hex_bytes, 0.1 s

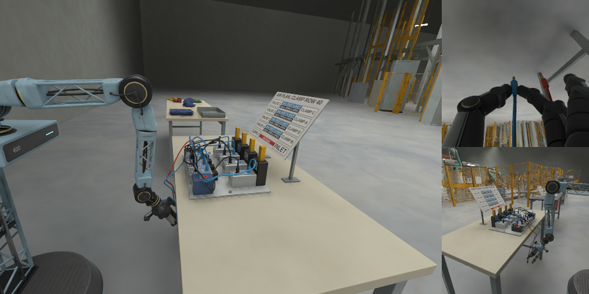R -205 751 927, 49 81 33, -44 -10 89, 6, tips 0 -17 175, 30 100 175, 0 12 177, -30 94 176. Base. Camera 1309, 2 32 95, 100 -5 0

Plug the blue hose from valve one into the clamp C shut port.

86B83375C800800800FFF800800800800800800800800800800800800800800800
